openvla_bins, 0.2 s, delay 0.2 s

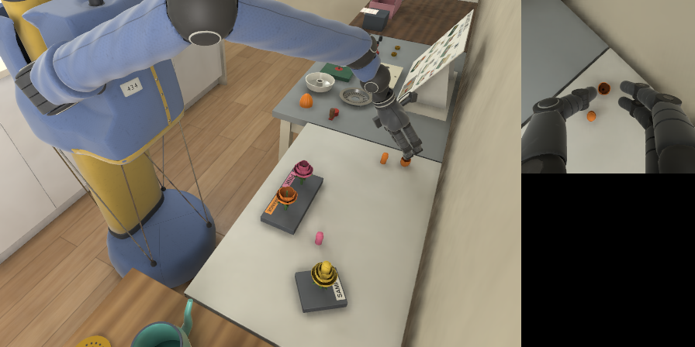R 440 -82 1033, 54 63 56, 19 56 -81, 37, tips 0 -30 177, 15 29 178, -15 29 178. Base. Camera 749, 0 -71 -70

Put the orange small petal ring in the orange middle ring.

132 127 130 128 128 128 62 128 128 128 128 128 128 128 128 128 128 128 128
